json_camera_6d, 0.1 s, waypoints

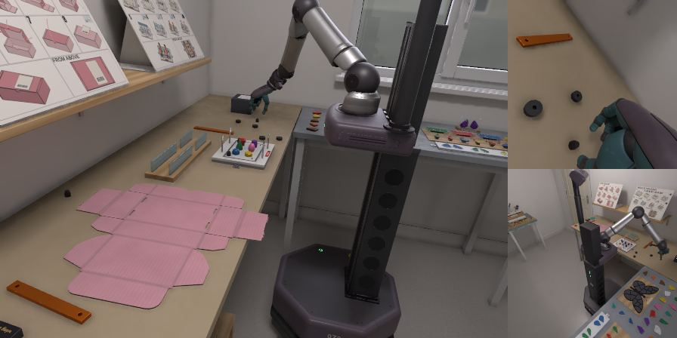R 19 -280 1712, -6 82 56, -100 -9 1, 25, tips 15 19 124, 15 74 125, 6 44 74, -10 40 66, -21 39 59. Base. Camera 1294, 7 -91 -42
{"arm": {"position": [0.019, -0.280, 1.712], "rotation": [-0.061, 0.561, -0.826, -0.996, -0.087, 0.014], "gripper": 0.025, "thumb": [0.015, 0.019, 0.124], "index": [0.015, 0.074, 0.125], "middle": [0.006, 0.044, 0.074], "ring": [-0.010, 0.040, 0.066], "little": [-0.021, 0.039, 0.059]}, "base": [0.000, 0.000, 0.000]}

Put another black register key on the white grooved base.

{"arm": {"position": [0.019, -0.270, 1.715], "rotation": [-0.061, 0.560, -0.826, -0.996, -0.087, 0.014], "gripper": 0.018, "thumb": [0.015, 0.024, 0.124], "index": [0.015, 0.070, 0.125], "middle": [0.006, 0.044, 0.074], "ring": [-0.010, 0.040, 0.066], "little": [-0.021, 0.039, 0.059]}, "base": [0.000, 0.000, 0.000]}
